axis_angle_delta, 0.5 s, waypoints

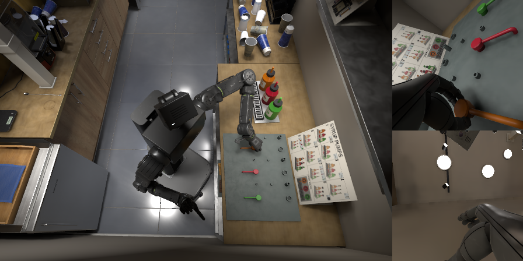R 353 -244 372, 80 -18 57, -57 3 82, 81, tips 13 -10 103, 18 89 104, 3 90 105, -11 90 102, -24 88 86. L 407 291 47, 3 22 -98, -99 13 0, 24, tips 13 -20 104, 20 -57 106, 6 -55 105, -8 -34 52, -17 -33 47. Base. Camera 381 -273 1275, -25 33 -91, 81 58 -1

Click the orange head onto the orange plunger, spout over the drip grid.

right thumb: 0.0 0.0 0.0; index: 0.0 0.0 0.0; middle: 0.0 0.0 0.0; ring: 0.0 0.0 0.0; little: 0.0 0.0 0.0
left position: 0.0 0.0 2.5; gripper: 0.9; thumb: 0.3 -2.8 -1.0; index: -0.2 1.7 -0.5; middle: -0.1 1.5 -0.6; ring: 0.0 0.0 -0.3; little: 0.0 0.0 -0.3
base: 0.0 0.0 0.0
